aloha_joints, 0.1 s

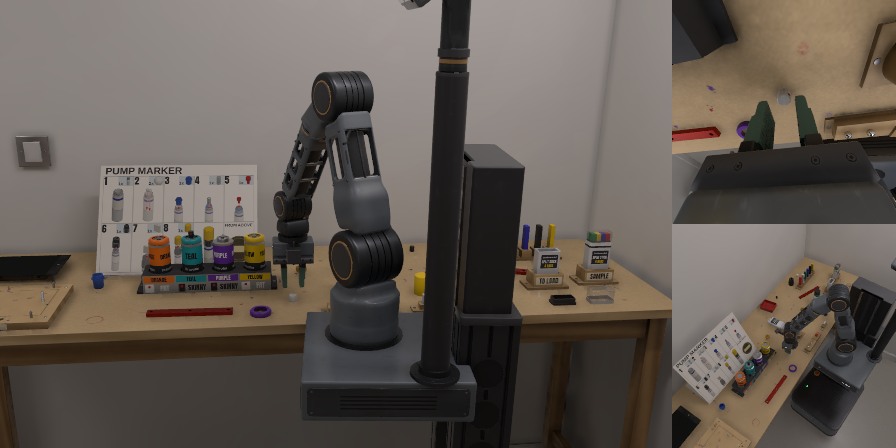R joints 59 11 137 0 32 24, 218 -258 52, 0 0 -100, -99 -11 0, 29. Torso joints 492. Base. Camera 131 1247 647, -1 -96 -29, -100 1 1
[1.025, 0.188, 2.395, 0.008, 0.561, 0.424, 0.31, 0.492, 0.000, 0.000, 0.000]

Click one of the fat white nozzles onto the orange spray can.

[1.020, 0.260, 2.407, 0.010, 0.477, 0.427, 0.31, 0.492, 0.000, 0.000, 0.000]
